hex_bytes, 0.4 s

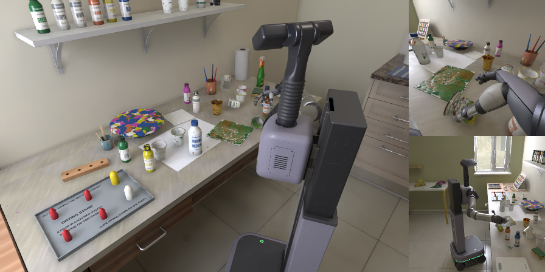R 315 668 1309, -38 70 -60, -85 -1 53, 79, tips 13 -6 104, 20 85 105, 6 85 106, -8 34 55. Base. Camera 784, -1 55 83, 100 2 0

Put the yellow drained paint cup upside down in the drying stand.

7F880F809800800800068800800800800800800800800800800800800800800800
